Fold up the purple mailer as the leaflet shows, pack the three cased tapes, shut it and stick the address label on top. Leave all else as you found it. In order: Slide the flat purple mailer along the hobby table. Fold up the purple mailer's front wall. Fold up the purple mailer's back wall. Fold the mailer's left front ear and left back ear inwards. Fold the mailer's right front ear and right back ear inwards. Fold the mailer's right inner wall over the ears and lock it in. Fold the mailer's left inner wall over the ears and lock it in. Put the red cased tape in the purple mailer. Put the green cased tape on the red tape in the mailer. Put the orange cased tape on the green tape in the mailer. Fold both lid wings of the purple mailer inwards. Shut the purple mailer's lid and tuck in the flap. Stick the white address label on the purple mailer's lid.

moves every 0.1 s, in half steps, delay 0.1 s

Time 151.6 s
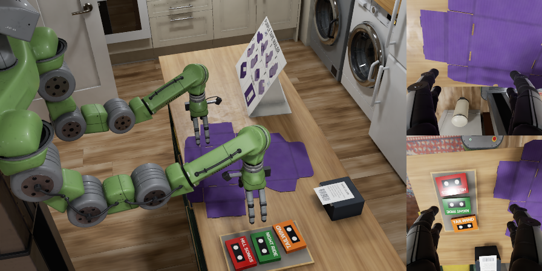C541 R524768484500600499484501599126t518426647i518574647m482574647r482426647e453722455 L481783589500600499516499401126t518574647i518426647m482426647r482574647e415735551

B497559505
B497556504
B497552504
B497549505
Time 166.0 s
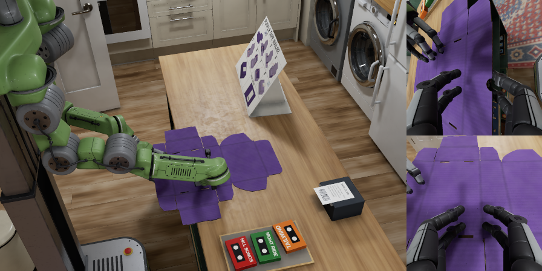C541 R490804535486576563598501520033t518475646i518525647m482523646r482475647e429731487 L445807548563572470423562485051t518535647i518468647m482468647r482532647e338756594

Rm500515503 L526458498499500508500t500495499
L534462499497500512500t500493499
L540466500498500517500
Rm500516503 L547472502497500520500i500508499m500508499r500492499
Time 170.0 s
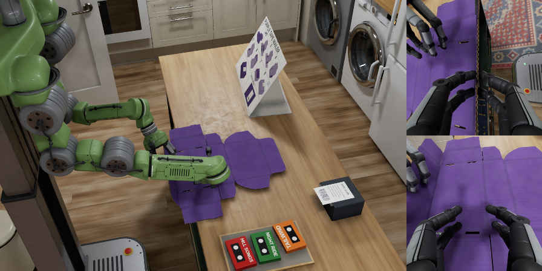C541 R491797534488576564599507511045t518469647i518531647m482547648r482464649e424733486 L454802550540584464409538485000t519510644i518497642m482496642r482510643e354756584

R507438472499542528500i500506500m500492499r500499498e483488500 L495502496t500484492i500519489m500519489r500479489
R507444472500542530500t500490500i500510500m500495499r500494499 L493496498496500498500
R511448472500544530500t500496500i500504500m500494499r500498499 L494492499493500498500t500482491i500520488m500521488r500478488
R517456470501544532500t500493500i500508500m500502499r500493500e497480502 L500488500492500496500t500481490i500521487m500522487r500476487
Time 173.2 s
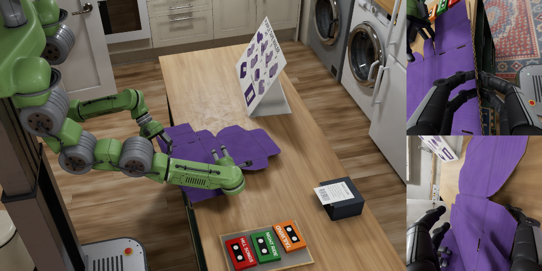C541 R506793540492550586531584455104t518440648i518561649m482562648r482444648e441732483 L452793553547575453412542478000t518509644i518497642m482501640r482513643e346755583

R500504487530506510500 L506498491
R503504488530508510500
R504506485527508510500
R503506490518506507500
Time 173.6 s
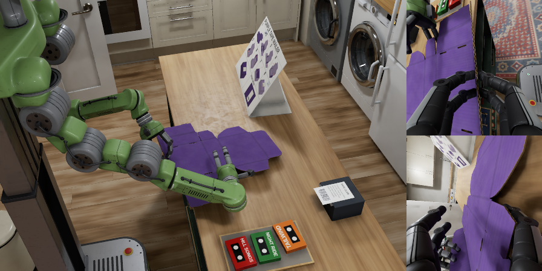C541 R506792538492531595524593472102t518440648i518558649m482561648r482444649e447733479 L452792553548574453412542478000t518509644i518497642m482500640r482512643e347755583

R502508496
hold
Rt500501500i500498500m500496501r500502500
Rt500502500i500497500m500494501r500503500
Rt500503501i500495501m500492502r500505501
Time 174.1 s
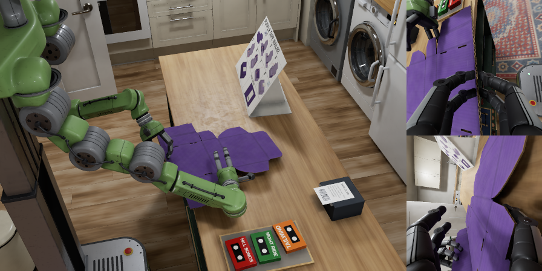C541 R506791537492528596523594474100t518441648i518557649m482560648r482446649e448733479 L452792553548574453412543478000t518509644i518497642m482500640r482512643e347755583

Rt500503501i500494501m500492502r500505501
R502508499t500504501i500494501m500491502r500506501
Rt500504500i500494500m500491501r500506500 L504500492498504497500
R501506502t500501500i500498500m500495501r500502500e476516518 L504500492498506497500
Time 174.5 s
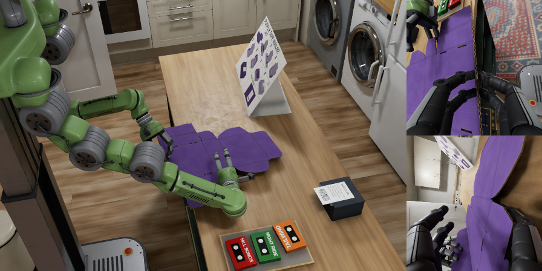C541 R506791537492528596523594474089t518446649i518551650m482553650r482452650e448733479 L452792553547574452412543479000t518509644i518497642m482500640r482512643e347755582

R501506502501506502500t500492498i500510496m500507497r500488497e472522519 L504500492499508498500i500531476m500522486
R501504502t500494497i500513495m500511495e473520518 L501500492499508498500
R501502502503504500500t500496498i500513495m500512495e476514518 L501500494499508498500
Ri500508497m500508497e479516518 L501502494499508498500t500476484m500524484r500465478
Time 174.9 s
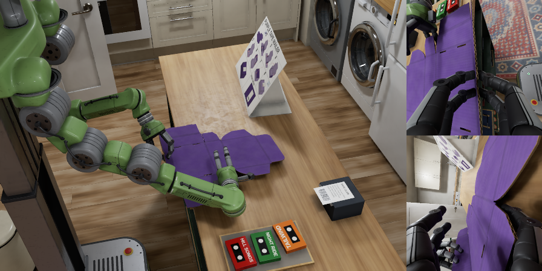C541 R506791538493528596523594474103t518440647i518559647m482558647r482443647e446735479 L452792553546574450412543483000t518509644i518497642m482499641r482511643e348756582

R502504499m500505498 L501500494499508498500
R503504498 L500502493500508500500
Ri500499500m500501500
Rm500499501 L501502494
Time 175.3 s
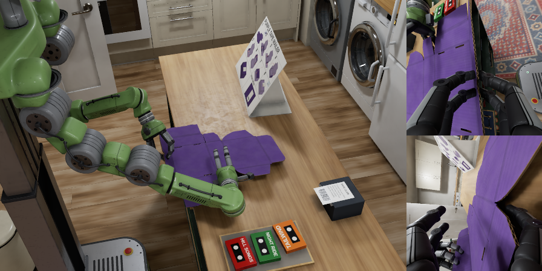C541 R506791538494528596522594474109t518440646i518565645m482565644r482441647e444737479 L452792553544574449411543486000t519509644i518497642m482499641r482512643e349756582

Ri500498501m500498501
Ri500497501m500497501
R500504497500500497500t500501500i500495502m500495501r500501500 L498504494
R493512498502492479500t500504501i500489502m500490502r500507501 L498510491501504502500
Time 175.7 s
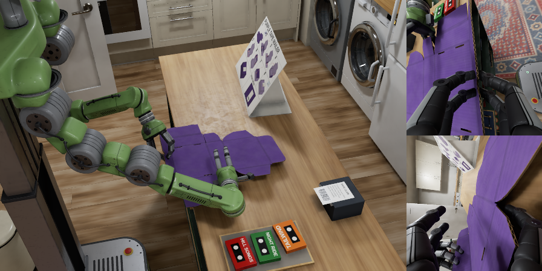C541 R507791538494528596522594474106t518440646i518563645m482563645r482441647e444737479 L453792553544574449411543486000t519509644i518497642m482499641r482512643e350756582

R485520496502480459500t500506501i500487502m500488502r500510501 L497516490505504504500
R482522496503476448500i500489502m500490502r500510501 L497520490508502504500
R484522495504476445500t500504500i500492500m500492500r500507500 L497522490508502504500
R481524494502474446500t500504500i500494500m500494500r500505500 L496522488508504504500
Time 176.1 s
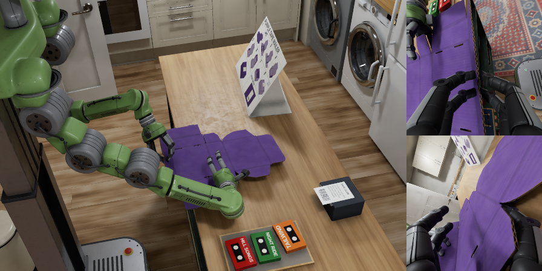C541 R503794538490528595553582481088t518446647i518550648m482551648r482450648e443739479 L452795552542577451410542489000t519509644i518497642m482499641r482512644e350756582

R481522494502474446500t500505500i500494500m500494500r500505500 L497520490510504503500
R482522493502476446500t500499499i500507499m500506499r500494499 L497520490510504503500
R483522490502474446500t500499499m500505499r500494499 L497520490509504506500
R483522488504474445500i500509498 L496520488509502506500
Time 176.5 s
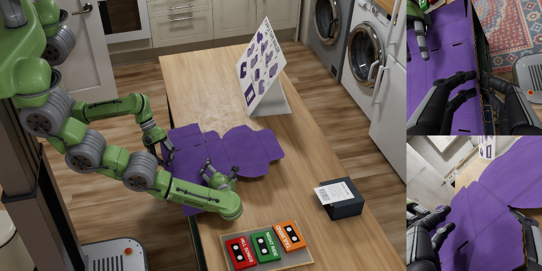C541 R498799537484533593587549497087t518448647i518551647m482550647r482450647e441744480 L452800550538581456408539494000t518509644i518497642m482499641r482512644e352757583

R486522488504474445500t500502500i500503499m500501500r500500499 L497520490511502504500
R486522488502476449500r500501500 L498514491
R487520490501480452500i500499500e465532516 Le494498495
R488518491503486460500i500497501e464532515 Le492496496
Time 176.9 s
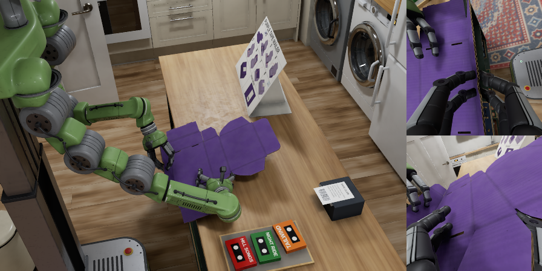C541 R495803535482537591598517513090t518450647i518555646m482551647r482447646e439746479 L451803550536584459407538495000t519509644i518497642m482499641r482512644e354757583

R491516494502490469500t500499500i500496501e468526514 Li500532475m500523485e491494494
R493514498501494474500i500496501r500504500
R493516498502496479500t500501500i500499500m500499500
R495518496500496480500t500504500i500493500m500493500r500507501
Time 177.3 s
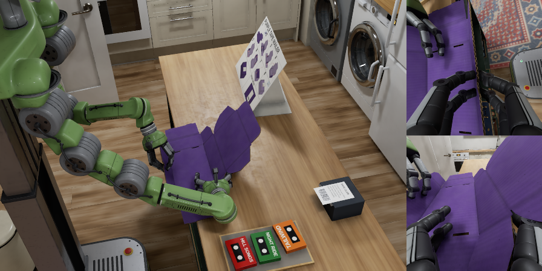C541 R493803534486537592599498516086t518449647i518551647m482551647r482449646e433751479 L451802549537584460408538495000t519509644i518497642m482500641r482512644e354756583

R495518496498494481500t500512500i500483500m500482500r500517501
R495518496498496481500t500519499i500470498m500471497r500530498
R496518498498496481500t500518498i500469496m500473495r500532496
R496518498500496483500t500492500i500504500m500513500r500502500
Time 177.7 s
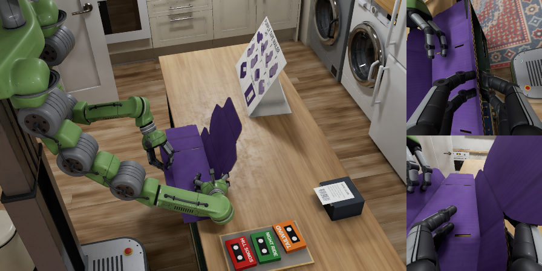C541 R492803534488537592598492517060t518464646i518540647m482529646r482452647e431752479 L451801549537584460408538495000t519509644i518497642m482499641r482512644e354756583

R496520498500498483500t500493501i500504500m500514502r500506500
R495518496499498486500t500488501i500514500m500521502r500492501
R492520496500498487500t500499500i500503499m500505500r500495501
R492520496500498487500t500497500i500505500m500504500r500490502 Lm501522486
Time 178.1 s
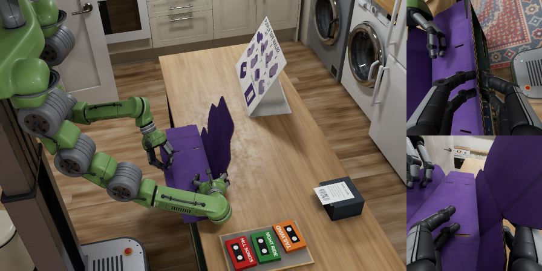C541 R492803534490537592597483517073t518457647i518546647m482544647r482463645e428754479 L451801549537584460408538495000t519509644i518497642m482499641r482512644e354756583

R492520496499500488500t500500499i500501500m500499500
R492520496499500488500t500499500i500499500r500487502
R490522497499498488500t500501500i500497500r500486501
R493522498498498491500i500497500r500484501
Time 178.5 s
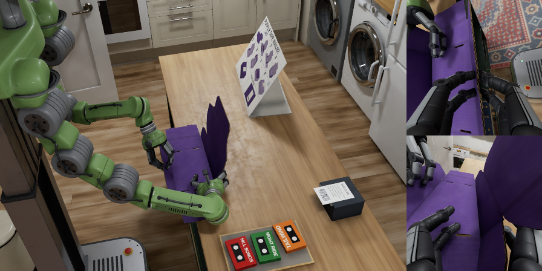C541 R491803534492537593596478517075t518456646i518548646m482543647r482465646e425756480 L451801549537584460408538495000t519509644i518497642m482499641r482512644e354756583

Ri500496500r500482501
Ri500495500r500480501
Ri500495500r500479501
Ri500495500r500477501 L502502496500500500500
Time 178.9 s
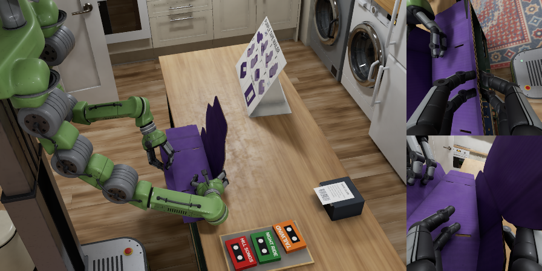C541 R491802533493537593596477517072t518457647i518546647m482543647r482464646e425756479 L451801549537584460408538495000t519509644i518497642m482499641r482512644e354756583

R493524498i500495500r500476500
Ri500495500r500475500
Rr500474499
Ri500495500r500473499 L501502494500500500500
R490524497498498497500r500472499
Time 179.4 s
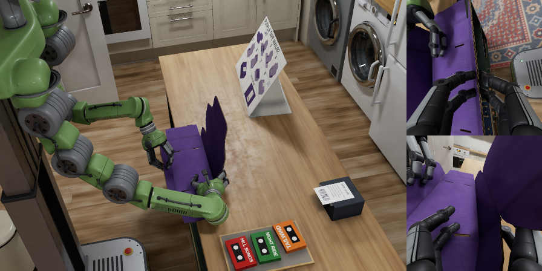C541 R491802533493537593596477517071t518457647i518544647m482543647r482463646e425756479 L451801549537584461408538495000t519509644i518497642m482499641r482512644e354756584

Rr500471498
Rr500470498
Ri500496499r500470497
R489526498t500501500m500498500r500485500 Lt500487493i500518489m500512494r500480490
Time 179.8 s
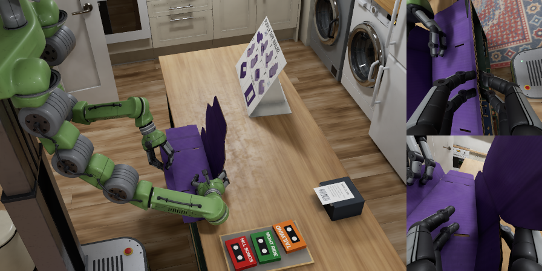C541 R492802533493536593596476517070t518457647i518543647m482543647r482462646e425756479 L451801549537584461408538494000t519509644i518497642m482499641r482512644e353756584

Rr500484500 Lt500501500i500499500m500500501r500500501
Ri500498500m500499500r500498501 Lt500502500m500499500r500501500
R489526498t500506500i500490500m500492499r500507500 Li500499500m500499500r500501500
Rt500515498i500477497m500479497r500519497 L498496501498504501500t500499499r500499499
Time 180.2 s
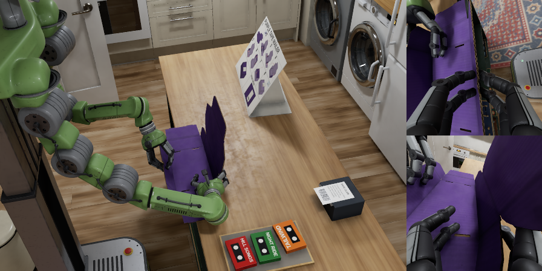C541 R491802534493536593596476517070t518458647i518544646m482542647r482464646e425756479 L451801549538584461408539495001t519512645i518495642m482498642r482514645e354756584

Rt500525494i500461490m500465490r500533490 L490480513t500500499r500499500
R497524500t500514497i500472494m500479495r500523494 L493466520498500504500t500506500i500492501m500492501r500505500
R500520500499498496500t500491502i500506502m500512502r500487503 L507456522499498506500t500511502i500485503m500484503r500509501
Rt500486504i500517505m500523506r500472508 L536454521497494510500t500508502i500487503m500486503r500509501
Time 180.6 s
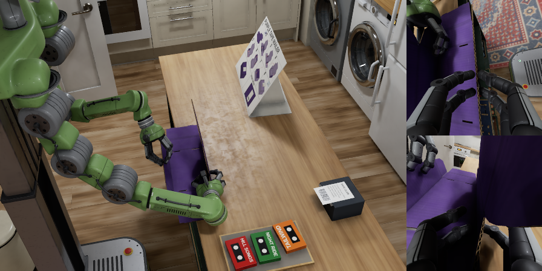C541 R490804534492537592595476518025t518479643i518520642m482516642r482489640e424757480 L450795553536584459407537495008t519515644i518491643m482494642r482518645e352755583

R493514498i500518504m500520504r500468507 L567462519496488515500t500508502i500487503m500485503r500511501
Ri500509501m500506501r500468505 L580472530492486519500t500505501i500491501m500490502r500509500
Rm500499500r500465504 L568480551486488518500t500507501i500490501m500489502r500509500
Ri500502500r500463503 L542490576479492518500t500505500
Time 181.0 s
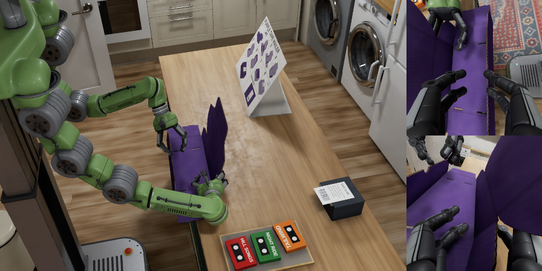C541 R491803533493537593595474518059t518466646i518541648m482537647r482480644e424756480 L464787561529585456404524484035t519526647i518475646m482476646r482536647e372751582

R488520501500498503500i500499500r500461502 L514500595475496516500t500507500i500492500m500492500r500504499
Ri500498499r500459501 L497510602471498514500m500494500r500501500
Ri500496499r500459500 L491516602471498512500t500506500i500494500m500493500
Ri500496499r500459499 L492526599473500510500t500505500i500495500m500494500r500500501
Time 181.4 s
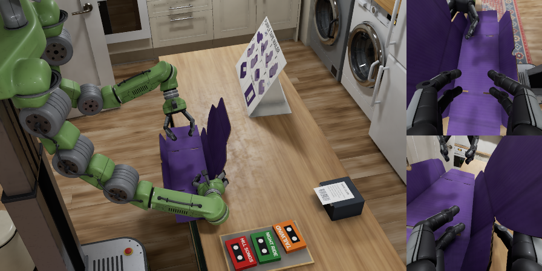C541 R491803534492537593595474518058t518466646i518540647m482535647r482472645e425756480 L466787580521578441403511479048t519532647i518468646m482468646r482538646e380748586

Ri500496500r500461499 L494540595474502509500t500504500i500496500m500495500
Rr500462499 L496544581479504506500t500503500i500496500m500496500
Ri500497500 L497536560485504504500
L498524534492502503500
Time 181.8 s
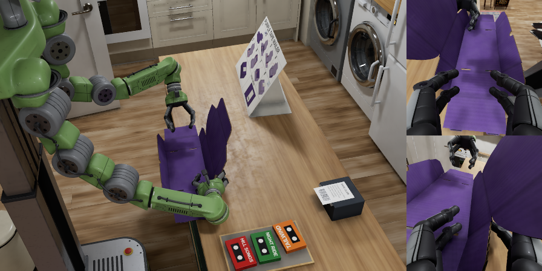C541 R492802534492537593595475518053t518466646i518535647m482535647r482467646e425756480 L464795601515565426402501480059t519537647i518463646m482462647r482538647e392746599

L497510512r500500499
hold
hold
R486528498 L501502494
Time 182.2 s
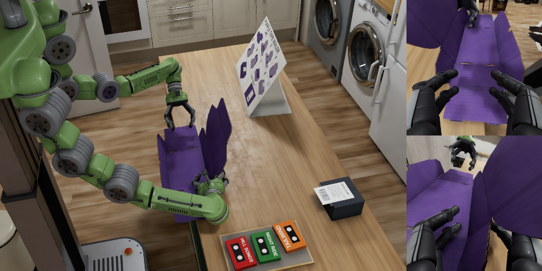C541 R492802534492537593595475518052t518466646i518534647m482535647r482467646e425756480 L464796603515565425402500480059t519538647i518462646m482462647r482538646e393745601

L502502496500500500500
L500502497t500501500
Rr500463498 Lt500510501i500490501m500490501r500510501
Ri500501500 Lt500532499i500468499m500468499r500532499
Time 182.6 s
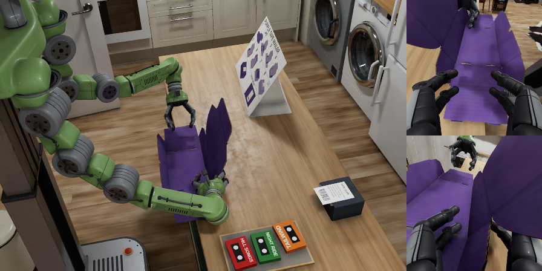C541 R492802534492537593595475518052t518466646i518534647m482535647r482467646e425756479 L464796603515564425402500480064t519540647i518460647m482460647r482540647e393745601

Lt500551488i500452491m500448489r500548491
Lt500550480i500448481m500448481r500552481
Lt500532482i500464482m500465482r500536482
hold
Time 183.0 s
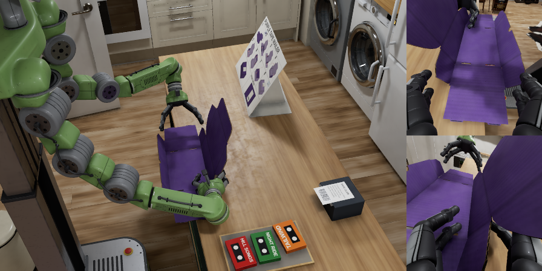C541 R492802534492537593595475518053t518466646i518535647m482535647r482467646e425756479 L464796603515564425402500480126t519591635i518410636m482408636r482591636e393745601

hold
hold
Lt500501498
Rt500501500i500498500m500498499r500482501
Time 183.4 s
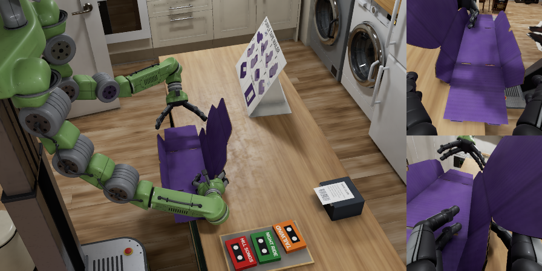C541 R492802534492537593595475518053t518466646i518535647m482535647r482467646e425756479 L464796603515564425402500480126t519601627i518400630m482399630r482601630e393745601

R489526498t500505500i500493499m500492499r500501501 L500506497
R492526499t500512498i500483497m500483496r500514498 L502508496
R497524500497500500500t500521494i500470491m500470491r500528492 L502510496
R502522499497502500500t500521493i500468489m500471489r500531490 L503512498500502500500
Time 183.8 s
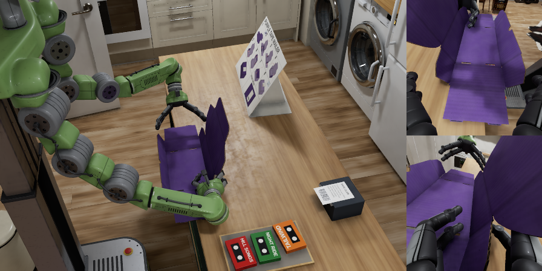C541 R491803534492537593595476518038t518474645i518529646m482524645r482472645e425756479 L464797603515564425402500481126t519601627i518400630m482399630r482601630e393746601

R507520500t500493502i500504501m500510503r500497502 L506510498
R510510500t500487505i500514505m500519507r500483507 L503508498
R507512500502502499500i500516505r500481507 L499510496
R501514502t500499501i500506503m500505502r500485506 L500510497500502500500
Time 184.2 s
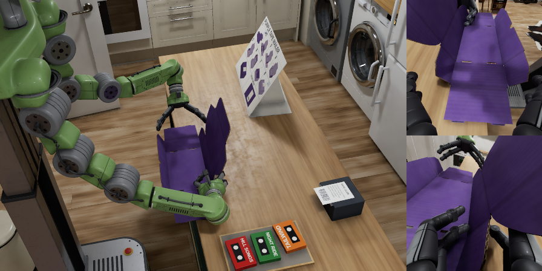C541 R493804534493538592596476517038t518474646i518528647m482525646r482481644e426756480 L464799603514564425402500481126t519601627i518400630m482399630r482601630e394746602

R500516503m500500501r500485506 L502510499
R501516502i500498500m500498500r500490504 L502510499
R502516503t500502500i500493498m500497499r500500501 L500510500
R501516504500502500500t500511497i500479493m500483495r500515495 L502510499500502500500
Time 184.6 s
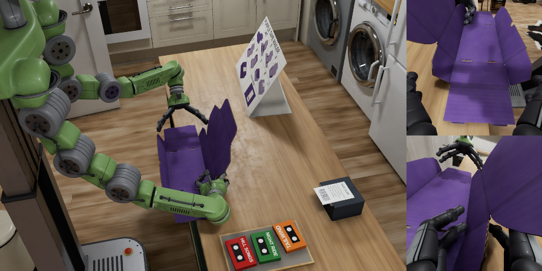C541 R494803533493538592596476517038t518475646i518529648m482524646r482478646e427755479 L465800603514564424402500483126t519601627i518400630m482399630r482601630e395746602

Rt500520492i500468486m500471488r500528488 L500508497
Rt500521491i500466484m500470486r500532485
R503512500t500491504i500505503m500513505r500493504
Rt500484507i500514506m500523509r500487505
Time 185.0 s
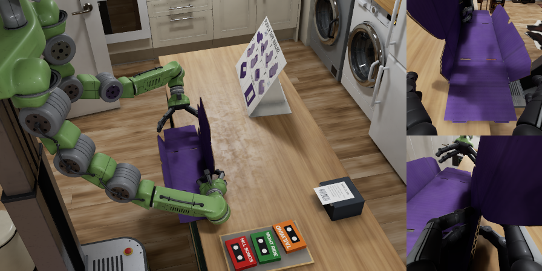C541 R493804534493538592596477516000t518495639i518510641m482502638r482488642e427755480 L465801604513564424401500483126t519601627i518400630m482399630r482601630e395747603

Rt500483507i500517506m500526509r500485506
Rt500494501i500509502m500510502r500485504
Rt500499500m500501500r500484505
Ri500501500m500497499r500483504 L499502496
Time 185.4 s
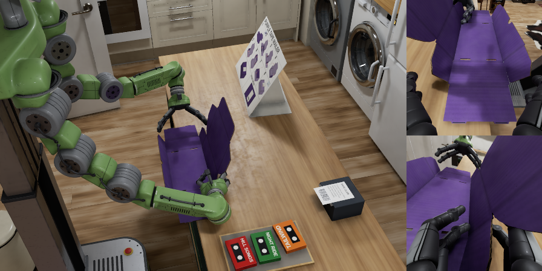C541 R494804534494538592596475516036t518477647i518528648m482525647r482484645e427755480 L465801603513564424401500483126t519601627i518400630m482399630r482601630e395747603

R494514499500500503500i500499500r500482505
R494514499i500497499r500481504
Ri500496499r500479504
Ri500495499r500478504
R494514499500500500500t500502499i500495498m500497499r500496502 L498502497
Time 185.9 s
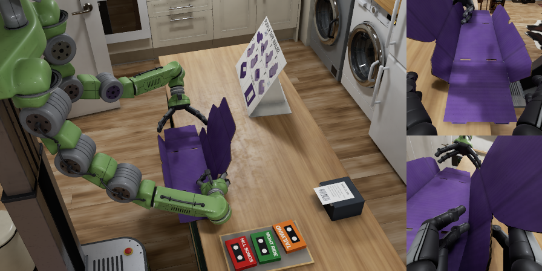C541 R495803534494538592596476516033t518477647i518527648m482523647r482483645e427755480 L465802603513564424401500483126t519601627i518400630m482399630r482601630e395747603

R494514499500500497500t500507498i500487496m500489497r500507499
R494514499501500494500t500515495i500477491m500479492r500518493
R497514500501500494500t500522490i500464483m500469484r500530484
R502514499502500493500t500517492i500469485m500476488r500528485
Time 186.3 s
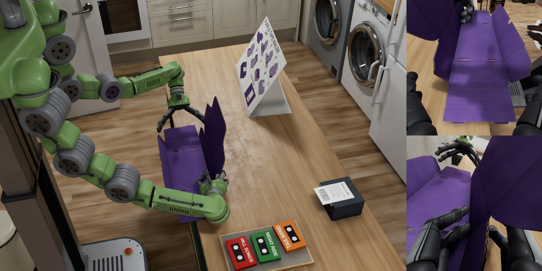C541 R494804534495538592595472516006t518492641i518515643m482504639r482488644e426756480 L465801603513564424401500483126t519601627i518400630m482399630r482601630e395747603

R504512499502500493500t500490505i500504503m500515507r500493503
R502512499502500493500t500488507i500506504m500511507r500497502
R502512499504500492500t500495504i500497500m500503503r500506499
R500514500502500493500t500496502i500500501m500506502r500496502
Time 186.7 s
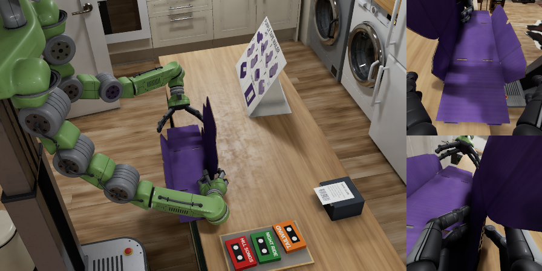C541 R494804534497537593594469516017t518486645i518519646m482512645r482486645e425756480 L465802603513564424401500483126t519601627i518400630m482399630r482601630e396747603

Ri500498501m500505502r500496503 L500502497
Ri500498501r500495503
hold
Ri500495499r500495503
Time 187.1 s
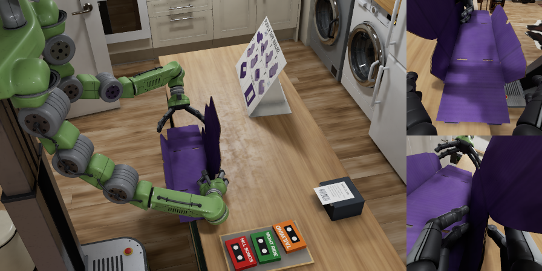C541 R495803534498537593593467516021t518483646i518520648m482516646r482485646e425756480 L465802603513564424401500483126t519601627i518400630m482399630r482601630e396747603

Ri500494498
L499504488e504504512
Ri500493498r500495503 L499510476
Ri500493498 L499516466501502502500i500499499m500499499r500501499
Ri500492497r500494502 L498516461
